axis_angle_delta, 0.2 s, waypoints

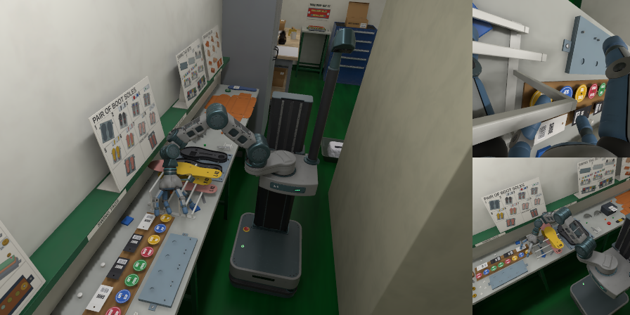R 490 -458 909, 60 21 -77, 71 -57 40, 160, tips 0 -119 141, 100 0 154, 0 72 158, -14 0 158. Base. Camera 1372 -45 1855, -82 -13 -56, -19 98 5

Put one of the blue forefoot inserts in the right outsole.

position: 0.3 -0.1 -0.3; rotation: -0.50 -0.87 0.00 2.3; thumb: 0.0 -0.9 -0.7; index: 0.0 0.0 0.0; middle: 0.0 0.0 0.0; ring: 0.0 0.0 0.0
base: 0.0 0.0 0.0
